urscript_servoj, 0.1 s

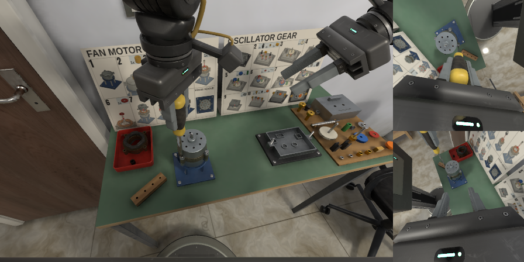R joints 120 59 -85 119 -58 43 88, 426 -199 316, 0 70 -71, 100 0 0, 46. L joints 148 7 -108 118 -51 46 -91, 357 38 277, 1 1 -100, -87 49 0, 29. Torso joints 619. Base. Head 0 50. Camera 127 0 510, 64 0 -77, 0 -100 0
servoj([2.0979, 1.0335, -1.4849, 2.0790, -1.0117, 0.7564, 1.5355]) # right
rq_move(149) # right
servoj([2.5869, 0.1288, -1.8829, 2.0597, -0.8860, 0.7977, -1.5942]) # left
rq_move(188) # left
set_torso([0.619])
set_base([0.000, 0.000, 0.0000])
set_head([-0.0009, 0.8731])

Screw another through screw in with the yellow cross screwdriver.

servoj([2.1008, 1.0317, -1.4839, 2.0767, -1.0133, 0.7589, 1.5369]) # right
servoj([2.6091, 0.1288, -1.9107, 2.0543, -0.8532, 0.8172, -1.9542]) # left
rq_move(255) # left
set_torso([0.617])
set_base([0.000, 0.000, -0.0003])
